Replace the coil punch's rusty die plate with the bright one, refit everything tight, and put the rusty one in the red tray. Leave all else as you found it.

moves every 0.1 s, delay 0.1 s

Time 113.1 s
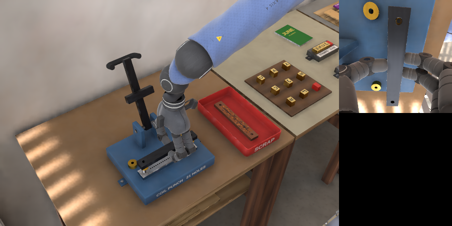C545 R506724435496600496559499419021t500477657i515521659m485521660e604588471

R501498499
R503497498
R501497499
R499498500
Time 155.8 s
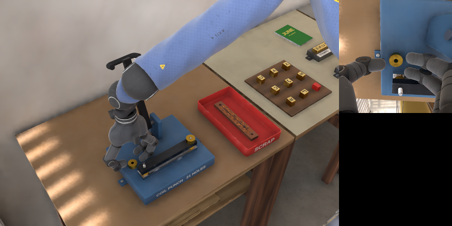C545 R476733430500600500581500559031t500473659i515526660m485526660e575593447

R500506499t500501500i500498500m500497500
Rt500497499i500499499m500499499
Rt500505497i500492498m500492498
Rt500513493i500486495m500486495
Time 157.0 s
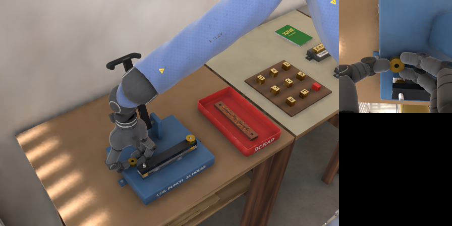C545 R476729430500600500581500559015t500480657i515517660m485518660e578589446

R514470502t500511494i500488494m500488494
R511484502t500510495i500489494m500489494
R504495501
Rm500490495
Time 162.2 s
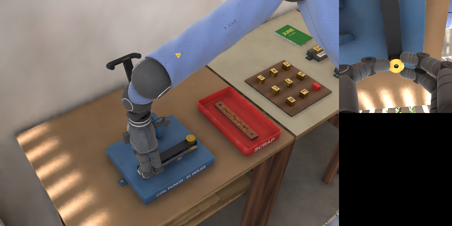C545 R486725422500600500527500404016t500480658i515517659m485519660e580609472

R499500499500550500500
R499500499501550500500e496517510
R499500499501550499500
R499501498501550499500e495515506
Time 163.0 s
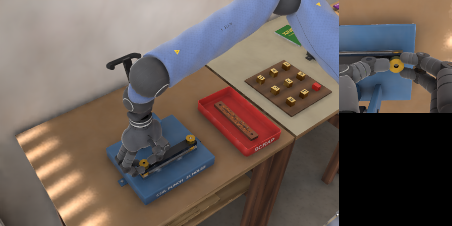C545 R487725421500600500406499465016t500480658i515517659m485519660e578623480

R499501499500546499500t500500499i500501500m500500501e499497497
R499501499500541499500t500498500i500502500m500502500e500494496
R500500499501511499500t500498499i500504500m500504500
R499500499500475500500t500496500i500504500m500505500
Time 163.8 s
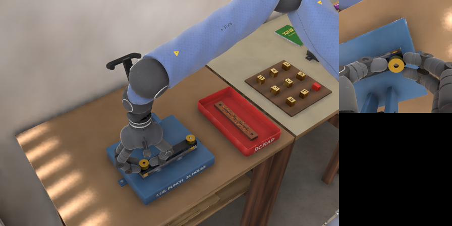C545 R486725422500600500407500462028t500474658i515524659m485524660e579615475

R499498499500450501500t500500501
R500499499500450500500t500501500e502485490
R500498499500450500500t500501500
R500498499500451500500e503484488
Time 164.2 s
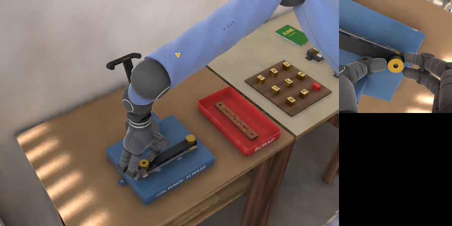C545 R486725422500600500458500409029t500474659i515525660m485525660e580608471

R500499499500454501500
R499499499500456501500e501493495
R499499500500456500500
R500500499500453500500
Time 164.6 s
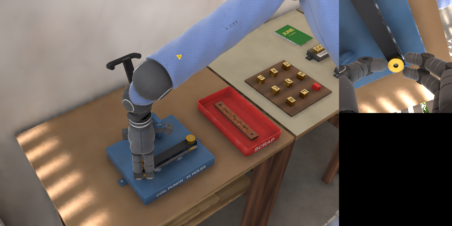C545 R486725422500600500525500403028t500474658i515525660m485525660e581603467

R500499498500450501500
R500498499500449501500e503483484
R500498499500449500500
R500498498500448500500
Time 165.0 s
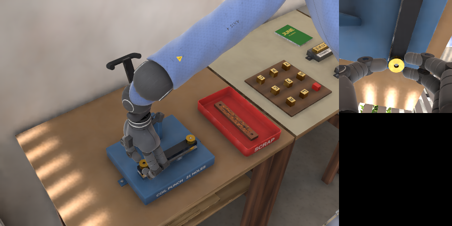C545 R486725422500600500578500438028t500474658i515525660m485525660e582598462

R499499498500448501500
R500499498500448501500e502483481
R500498499500448501500
R500498499500448501500
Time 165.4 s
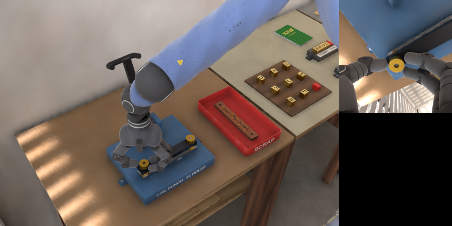C545 R486725421500600500598500520028t500474658i515525660m485525660e583588452

R500499499500448500500e500485479
R500499499500447500500
R501499498500447500500
R501499498500448501500e501487477
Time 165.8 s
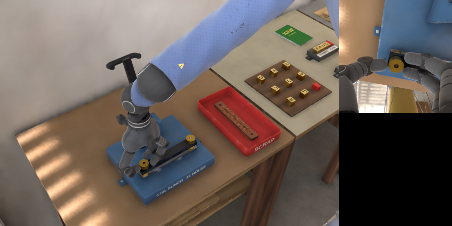C545 R486725421500600500555500583028t500474658i515525660m485525660e583582441

R501498499499448501500
R501498500500447500500
R500499499500448500500t500505500i500495500m500495500
R500498499500452500500e499495486
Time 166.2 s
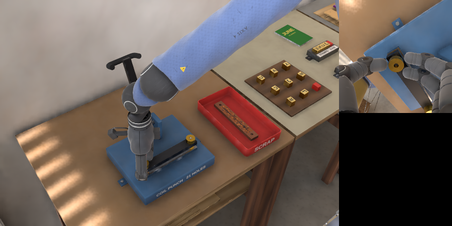C545 R486725421500600501480500598028t500474658i515525660m485525660e583576430

R501499500500457501500i500495500m500495500e500498495
R501499500t500498500i500495500m500495500
R500499500500514500500t500502498i500497498m500497498
R500499499500543499500t500510494i500492495m500492495
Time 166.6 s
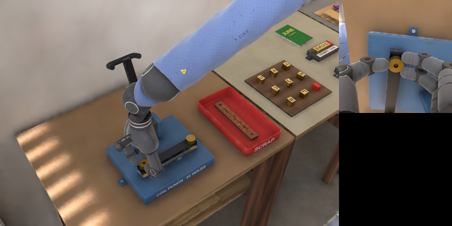C545 R486725421500600500437499578020t500477659i515519660m485520660e584575428

R500500499499553500500t500518490i500488493m500488493
R499499499500553500500t500518490i500487493m500486493
R500499499500552499500t500519490i500485493m500484493
R499499499500553499500e498516524
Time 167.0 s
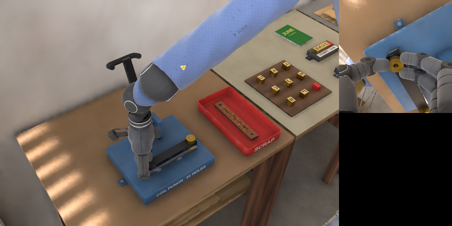C545 R486725421500600500511500599016t500479657i515517659m485518659e584582442

R499500499500553500500m500484492
R500500499500552500500t500517491i500486493m500485493
R500500499500552500500t500514492i500487493m500487493
R500500499500552500500t500513493i500488494m500488494e497519523
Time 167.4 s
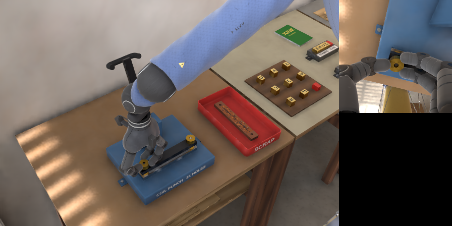C545 R486725421500600500578500562015t500480658i515517659m485518660e583589452

R500500499499552500500t500512493i500489494m500489494
R500500499499552500500t500511494i500490495e498519522
R500500499500553500500m500490495
R500501499501552500500
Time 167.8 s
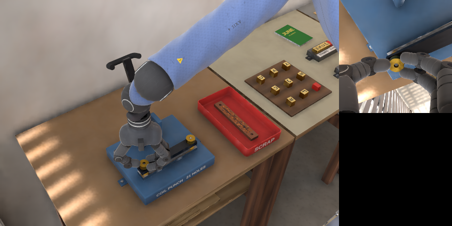C545 R486725422500600500599500490015t500480658i515517660m485518660e582596460

R500501499500551500500t500511495
R500501499500549500500e497519517
R500501499500546500500e498510508
R500501499501544500500
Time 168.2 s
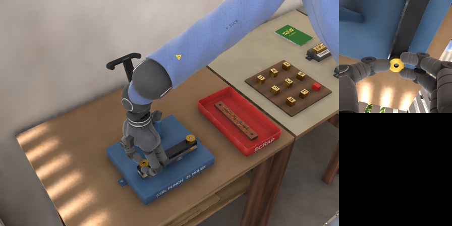C545 R486725422500600499566499425015t500480658i515517659m485518660e581603467

R500501499501545500500e497513509
R500501499501547500500
R500501499501549500500
R500501498501550500500e496518512
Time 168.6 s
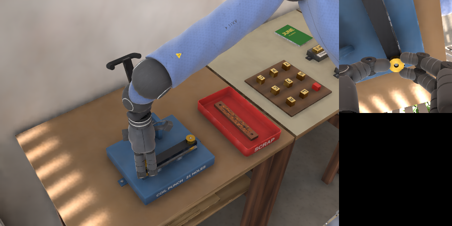C545 R486725422500600500503500400015t500480658i515517660m485518660e580609472

R500501499500550499500
R500501499500550499500e495517509
R499501499501550499500
R499501498501550499500
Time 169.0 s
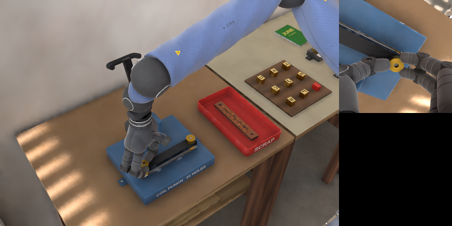C545 R486725422500600499435499424016t500480658i515517660m485518660e579616476

R499501499501550499500e495517507
R500501499501550499500t500509495i500492496m500492496
R500501499501550499500t500503499i500497499m500497499e494515505
R499501499500550499500t500499500i500501500m500501500
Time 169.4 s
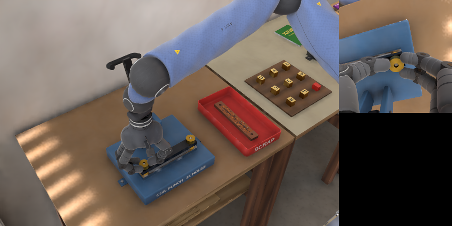C545 R486725421500600500401500489016t500479658i515517659m485518660e578622479

R500501499500539499500t500498500i500502500m500502500
R500501499500519499500t500497500i500504500m500504500
Rt500496500i500505500m500505500
Rt500496500i500506500m500505500
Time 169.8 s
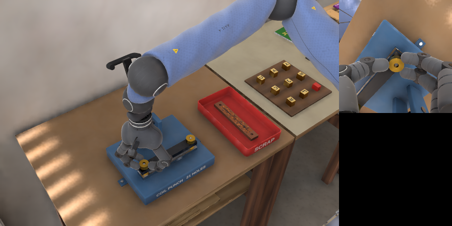C545 R486725422500600500406500533021t500476658i515520659m485520660e577626481

Rt500498500
hold
R500499499500489500500e501495498
R500499499500469501500
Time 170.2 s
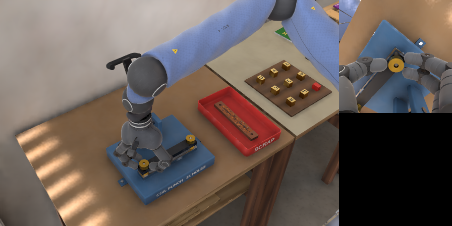C545 R486725421500600500405500531028t500474658i515525660m485524660e577625480

R500499499500455501500
R500499499500451500500e502487493
R500499499500450500500
R499499499500450501500e503485492
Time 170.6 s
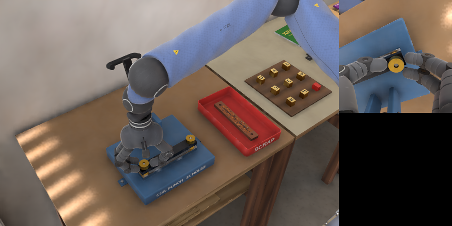C545 R486725422500600500405500468028t500474658i515525660m485524660e578619477

R500499500500450501500
R500498500500450501500
R499498499500450500500e502485491
R499499499500450500500
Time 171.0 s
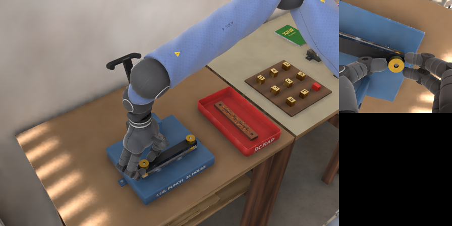C545 R486725422500600500453500412028t500474658i515525660m485524660e579612474

R500499499500450501500e503484489
R500499499500450501500
R500498499500450500500
R499499499500450500500e501484487
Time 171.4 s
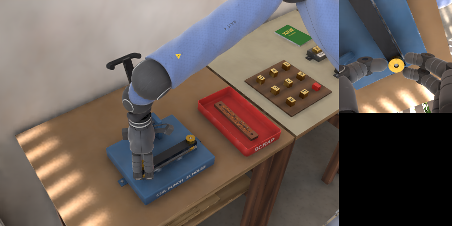C545 R486725422500600500525500403028t500474658i515525660m485524660e581605468

R499499498500449501500
R500498498500449501500
R500498499500448501500e503484484
R500499499500448500500
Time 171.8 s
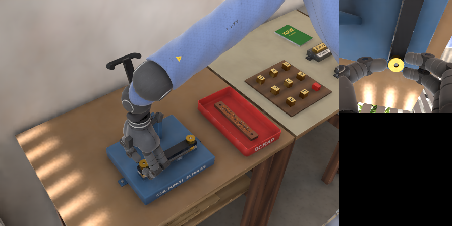C545 R486725422500600500585500447028t500474658i515525660m485524660e582597462

R500499498500448500500
R500498498500448501500e502483482
R500499499500448501500
R500498499500448501500
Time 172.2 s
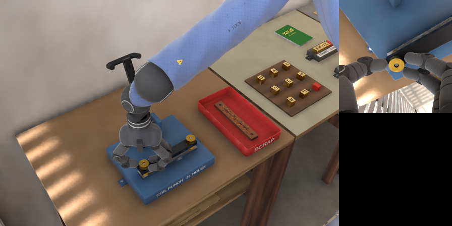C545 R486725421500600500598500522028t500474658i515525660m485524660e583589453

R500499499500447500500e501485479
R501499498500448500500
R501498498500448500500e501485477
R500498499499448501500
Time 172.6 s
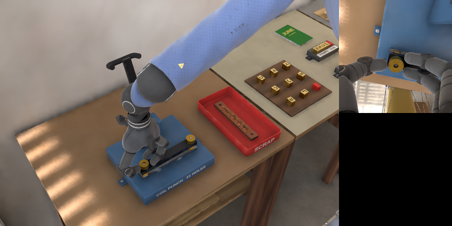C545 R486725421500600501554499584028t500474658i515525660m485524660e583582443

R500499499499447501500
R501499500500446500500e499487473
R501498499500448500500t500507500i500496500m500495500
R500498498500453501500
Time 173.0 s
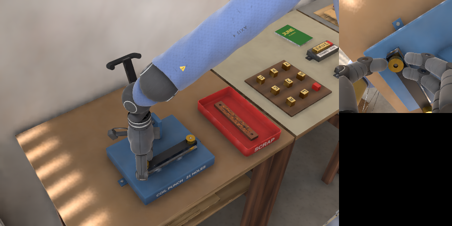C545 R486725421500600500477500597028t500474658i515525660m485524660e583577432

R500499500500458501500
R501499500500479500500t500498500i500496500m500495500e499503505
R500499500500514500500i500496501m500500501
R500500501500540500500i500496501
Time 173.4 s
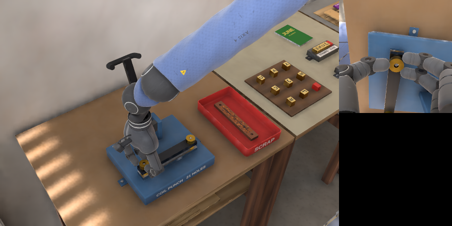C545 R486725421500600500439500579020t500478659i515520660m485520660e584577432

R500500499500550500500t500506497i500497498m500496498
R500499498500552500500t500515493i500492495m500490495
R499499499500552499500t500521488i500487491m500484491
R500499499500552499500t500519489
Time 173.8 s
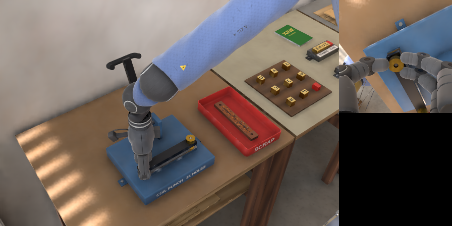C545 R486725421500600500508500600017t500479658i515518659m485519660e584583444

R500499499500552500500t500519489i500485492m500482490e498516523
R500499499500553500500
R500499499500553500500t500518490i500486493m500482491
R500499499500552499500
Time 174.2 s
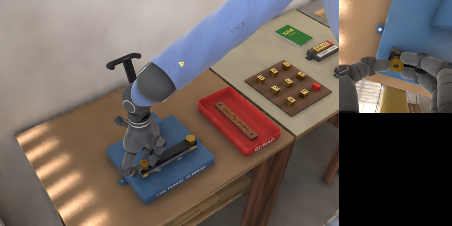C545 R486725421500600500576500565017t500479658i515518659m485519660e583590454

R500500499500552500500t500517491i500487493m500483491e496519521
R500500499500552500500t500516491i500488493m500484491
R500500499500552500500t500515492i500488494m500484492
R500500499500550500500t500514492i500489494m500485492e497520518
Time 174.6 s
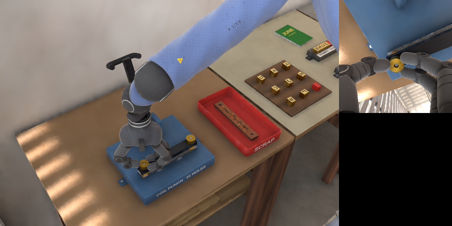C545 R486725422500600500600500493017t500480658i515518660m485520661e582598462

R500500498500546500500t500514493
R500500498500544500500e498513510
R500500498500545500500e498509507
R500500498500548500500
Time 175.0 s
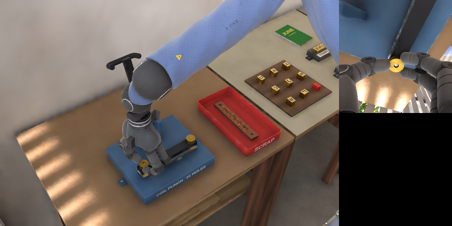C545 R486725422500600500572500431017t500479658i515518660m485520661e581603467

R500500498500549500500i500490495e496517512
R500500498500550500500t500513493
R499500498501550499500
R499500498501550499500e494517510
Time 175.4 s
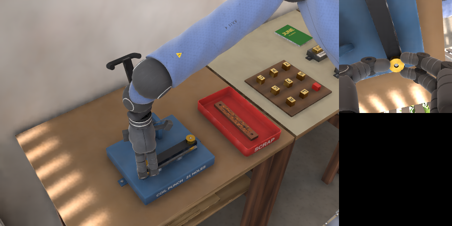C545 R486725422500600500507500400017t500479658i515518660m485520661e580610472

R499500498501550500500
R499500498500550500500e496517509
R499500499500550499500
R499500499501550499500
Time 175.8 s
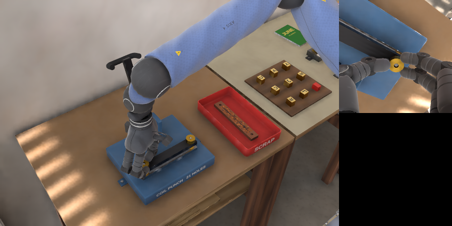C545 R487725422500600499438499422017t500479658i515518660m485520660e579617477

R499501499501551499500e494515506
R499501499500551499500t500512494i500491495m500486493
R499501499500548499500t500506497i500496498m500494497
R499501499501546499500t500499500i500501500m500500501e495513504
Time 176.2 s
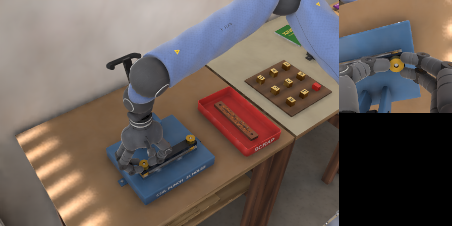C545 R487725421499600499401499485017t500479658i515517660m485519660e577624480

R499501499501539499500t500498500i500502500m500502500e498498497
R499500499500509499500t500497500i500503500m500504500e502484491
R500499499500478500500t500496500i500505500m500505500
R500498499500462501500m500504500e503485492
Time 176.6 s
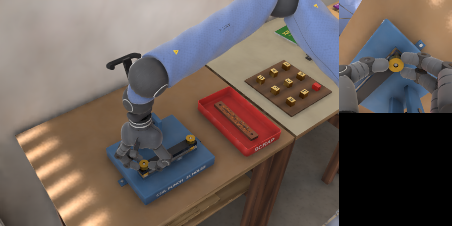C545 R486725421500600500401500517022t500476658i515520660m485522660e578620478

R500499500500456500500
R500499499500452500500i500502500
R500499499500450501500e503485492
R500498499500449501500
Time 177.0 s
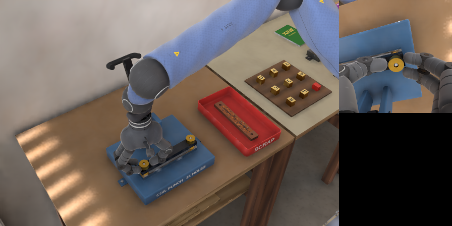C545 R486725422500600500412500452028t500474658i515523660m485525661e579613474

R500498499500450500500i500501500e503484489
R499499499500450500500
R499499499500450500500e502485488
R499499499500452500500e501490493
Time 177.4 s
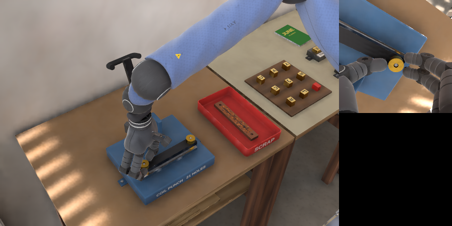C545 R486725422500600500468500405028t500473658i515524660m485525661e581606469

R499499499500455501500
R500499499500457501500
R500499499500455500500
R500498498500452500500e501485486
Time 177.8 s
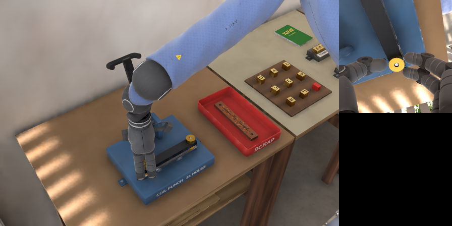C545 R486725422500600500535500406028t500473658i515524660m485525661e581601465

R499498499500450500500
R500499499500448501500
R500499498500448501500e503484483
R500499499500448501500
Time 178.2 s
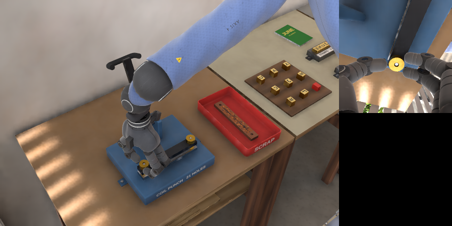C545 R486725422500600500590500456028t500473658i515524660m485525661e582594458

R500498498500448500500e501483480
R500498499500448500500
R500498499500448501500e501484479
R500499498499448501500
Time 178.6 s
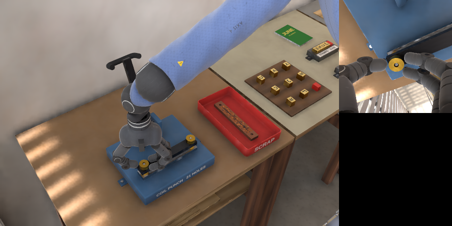C545 R486725421500600500595500531028t500473658i515524660m485525661e583586448

R501498499500448500500
R501499499500448500500e500487475
R500499498500447501500
R500498499500447501500
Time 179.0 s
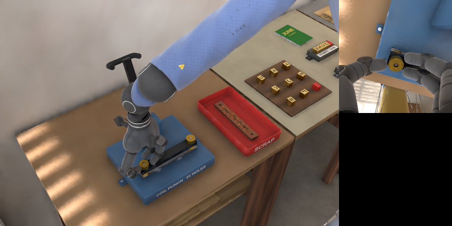C545 R486725421500600500545500589028t500474658i515524660m485525661e584580438

R501498500500447500500
R501499499500447500500t500504500i500497500m500496499
R500499499499451501500t500505500i500495500m500494499e499496490
R500499499500456501500e499499496
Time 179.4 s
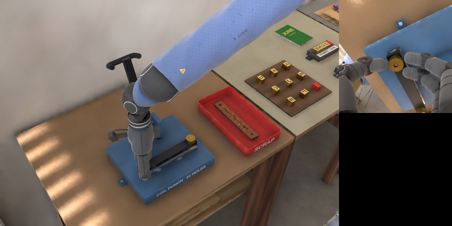C545 R486725421500600500469500595026t500475658i515523660m485523660e584575428

R501499500500461500500t500503500i500495500m500495500e499502505
R501499500500476500500t500498500i500501500m500501500
R500499500500491500500t500506497i500495498m500495498
Rt500514492i500490494m500489494
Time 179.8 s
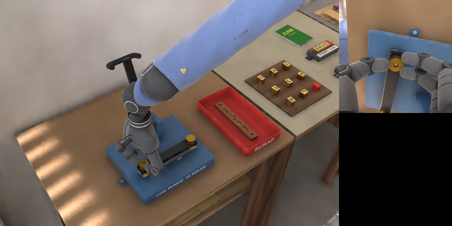C545 R486725421500600500430500571020t500477658i515519660m485519660e584575429

Rt500516491i500487493m500487493
R500499499500504500500t500517490i500488494m500484492
R500499499500523500500
R500499499500543500500t500518491i500487494m500483492
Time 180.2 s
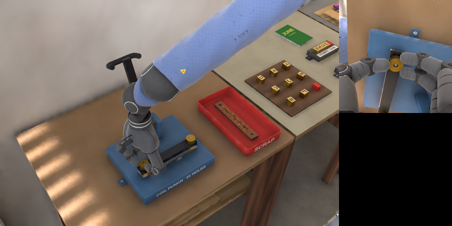C545 R486725421500600500434500575017t500479658i515517659m485519660e584576431

R500499499500552500500t500515492i500489495m500485493
R500500499499553500500t500516491i500488494m500484492
R500500499499553500500t500517490i500487493
R500500499500553499500t500515491i500488494
